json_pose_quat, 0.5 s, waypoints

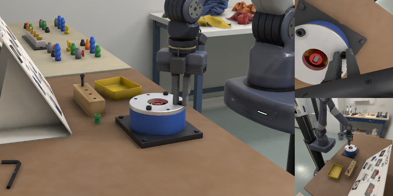R 413 49 948, 0 0 -100, -64 76 0, 12. Base. Camera 1043 947 1329, -48 -81 -33, -86 51 0
{"arm": {"position": [0.413, 0.049, 0.948], "rotation": [0.002, -0.343, 0.939, -0.001], "gripper": 0.012}, "base": [0.000, 0.000, 0.000]}

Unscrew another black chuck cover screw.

{"arm": {"position": [0.413, 0.049, 0.947], "rotation": [0.002, -0.785, 0.620, 0.000], "gripper": 0.000}}
